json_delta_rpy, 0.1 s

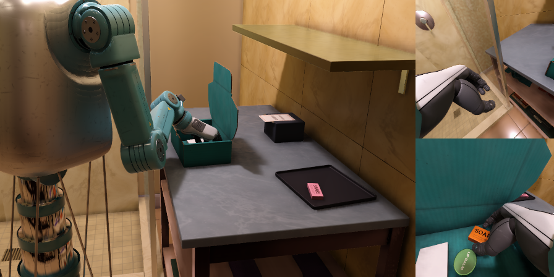R 454 -278 20, 50 5 -87, 10 -99 0, 29, tips 15 16 124, 15 77 126, 6 44 72. L 333 89 122, 15 -33 -93, -84 -53 5, 26, tips 15 -26 124, 21 -67 125, 4 -67 125. Base. Camera -660 -927 526, 81 48 -34, 51 -86 1

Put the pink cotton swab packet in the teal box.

{"right": {"position": {"x": -0.7, "y": 0.2, "z": 6.3}, "rotation": {"roll": 0.1, "pitch": -0.2, "yaw": 0.0}, "middle": {"middle_x": 0.0, "middle_y": -0.1, "middle_z": 1.0}}}
